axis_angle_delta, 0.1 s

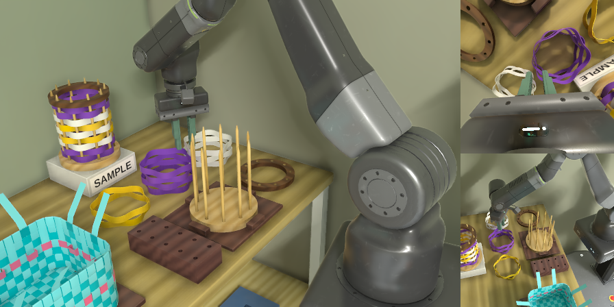R 564 -207 81, 0 0 -100, 68 73 0, 21. Camera -23 680 613, 41 -78 -47, -89 -45 -4

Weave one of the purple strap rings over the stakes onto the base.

position: 0.0 0.0 -1.4; rotation: 0.07 0.11 -0.99 0.6
